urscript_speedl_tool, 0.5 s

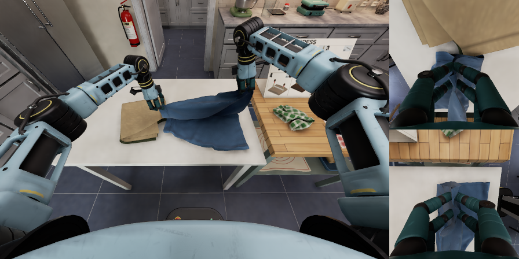R 223 371 480, 26 97 0, 2 0 -100, 0, tips 19 -9 129, 19 6 128, -19 9 129, -19 -7 129. L -178 474 475, 17 99 -1, 0 1 100, 0, tips 19 4 131, 19 -5 132, -19 -7 129, -19 8 129. Base. Head 0 54. Camera 611, 0 81 58, 100 0 0

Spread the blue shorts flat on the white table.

speedl(in_tool([-0.004, 0.045, 0.021, 0.14, -0.03, 0.03]), a=5) # right
rq_move(255) # right
set_thumb([0.000, 0.000, 0.000]) # right
set_index([0.000, 0.000, 0.000]) # right
set_middle([0.000, 0.000, 0.000]) # right
set_ring([0.000, 0.000, 0.000]) # right
speedl(in_tool([0.000, -0.006, 0.014, -0.16, 0.02, 0.04]), a=5) # left
rq_move(255) # left
set_thumb([0.000, 0.000, 0.000]) # left
set_index([0.000, 0.000, 0.000]) # left
set_middle([0.000, 0.000, 0.000]) # left
set_ring([0.000, 0.000, 0.000]) # left
set_base([0.001, 0.000, 0.000])
set_head([0.00, 0.00])
